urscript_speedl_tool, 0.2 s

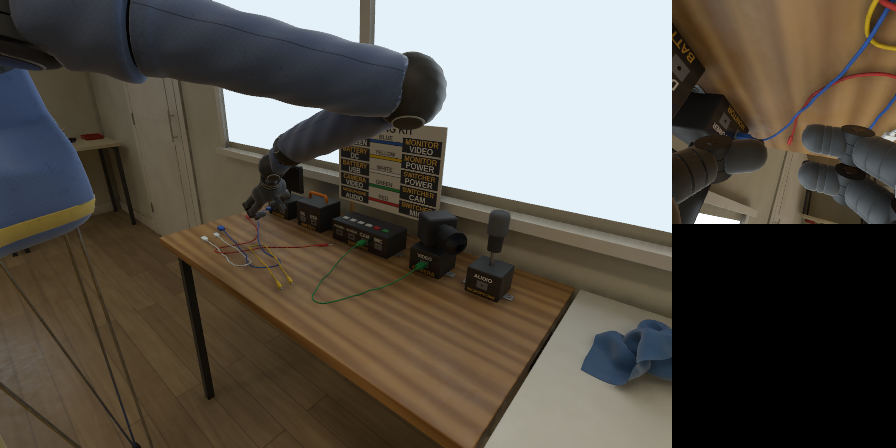R -243 426 1175, -23 71 66, -83 21 -52, 23, tips 0 -24 158, 15 22 160, -15 22 160. Base. Camera 540, 0 38 92, 100 1 0

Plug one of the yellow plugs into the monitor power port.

speedl(in_tool([0.132, 0.047, -0.135, 0.10, 0.08, -1.58]), a=5)
rq_move(216)
set_thumb([0.000, 0.000, 0.000])
set_index([0.000, 0.000, 0.000])
set_middle([0.000, 0.000, 0.000])
set_base([0.000, 0.000, 0.00])
